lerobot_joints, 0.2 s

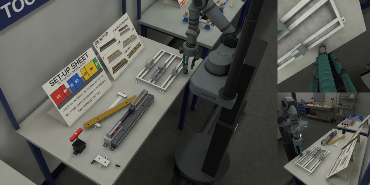R joints 93 -90 46 138 2 -4 -12, 300 -169 904, 0 0 -100, 15 -99 0, 53. Torso joints 881. Base. Camera -221 1310 2295, 36 -58 -73, -85 -53 0
{"j1.pos": 92.8, "j2.pos": -89.9, "j3.pos": 45.5, "j4.pos": 138.4, "j5.pos": 2.2, "j6.pos": -4.4, "j7.pos": -11.7, "grip.pos": 41, "t1.pos": 881.3, "forward.pos": 0.0, "left.pos": 0.0, "turn_left.pos": 0.0}

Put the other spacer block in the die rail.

{"j1.pos": 93.3, "j2.pos": -90.6, "j3.pos": 48.2, "j4.pos": 137.6, "j5.pos": 2.7, "j6.pos": -6.8, "j7.pos": -10.9, "grip.pos": 41, "t1.pos": 881.4, "forward.pos": 0.0, "left.pos": 0.1, "turn_left.pos": 0.0}
